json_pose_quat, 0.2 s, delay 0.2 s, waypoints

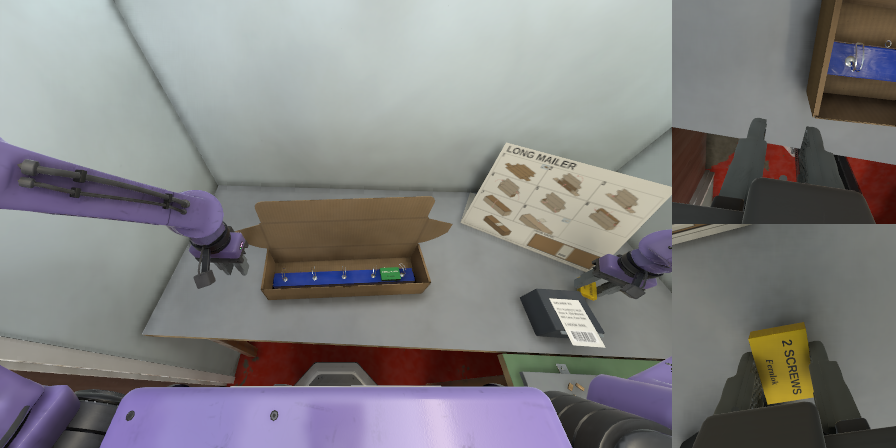R 375 -746 48, 0 -1 -100, -54 -84 1, 38. L 371 243 182, 0 0 -100, -3 -100 0, 28. Base. Head 0 53. Camera 125 -1 686, 60 0 -80, 0 -100 0
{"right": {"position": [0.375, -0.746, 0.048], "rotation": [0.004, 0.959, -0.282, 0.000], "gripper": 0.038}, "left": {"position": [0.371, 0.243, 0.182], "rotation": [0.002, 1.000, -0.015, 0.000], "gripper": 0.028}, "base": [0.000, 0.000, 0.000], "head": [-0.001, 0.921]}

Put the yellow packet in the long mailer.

{"right": {"position": [0.375, -0.747, 0.073], "rotation": [0.003, 0.959, -0.283, -0.001], "gripper": 0.029}, "left": {"position": [0.371, 0.244, 0.182], "rotation": [0.002, 1.000, -0.015, -0.001]}, "head": [-0.006, 0.920]}
